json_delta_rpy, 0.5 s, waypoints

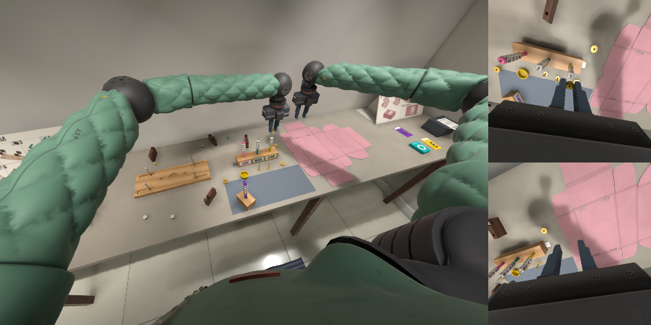R 756 -533 205, 0 0 -100, -12 -99 0, 31. L 702 -354 200, 0 0 -100, 0 -100 0, 15. Base. Head -17 49. Camera 138 -34 692, 62 -19 -76, -30 -95 0

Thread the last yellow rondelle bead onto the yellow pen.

{"right": {"position": {"x": 0.2, "y": 1.3, "z": 0.4}, "rotation": {"roll": -0.1, "pitch": 0.0, "yaw": 0.0}}, "left": {"position": {"x": -0.3, "y": -3.0, "z": -4.6}, "rotation": {"roll": -0.2, "pitch": 0.0, "yaw": 0.0}, "grip": 0.08}, "head": {"pan": 0.1, "tilt": 0.0}}
